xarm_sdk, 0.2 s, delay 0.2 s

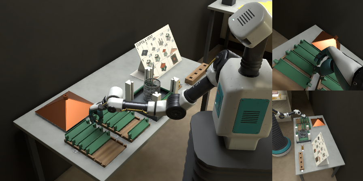R 606 -338 107, 6 12 -99, 89 -45 0, 14, tips 15 32 124, 24 61 126, 6 61 125, -10 40 66, -22 39 60. Base. Camera 328 908 1222, 4 -81 -58, -100 -6 1
arm.set_servo_cartesian([605.6, -338.0, 107.3, 180.0, -7.8, 63.0])
arm.set_gripper_position(125)
arm.move_thumb(14.9, 32.3, 124.4)
arm.move_index(23.5, 61.3, 125.8)
arm.move_middle(6.3, 61.3, 125.1)
arm.move_ring(-9.8, 40.4, 66.2)
arm.move_little(-21.6, 39.3, 59.7)
base.move(0.0, 0.0, 0.0)

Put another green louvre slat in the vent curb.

arm.set_servo_cartesian([605.5, -337.7, 107.2, 180.0, -7.8, 63.0])
arm.move_thumb(14.8, 31.9, 124.3)
arm.move_index(23.4, 61.9, 125.7)
arm.move_middle(6.3, 62.0, 125.3)
arm.move_ring(-9.8, 40.5, 66.2)
arm.move_little(-21.5, 39.3, 59.7)
base.move(53.9, 57.6, -3.4)
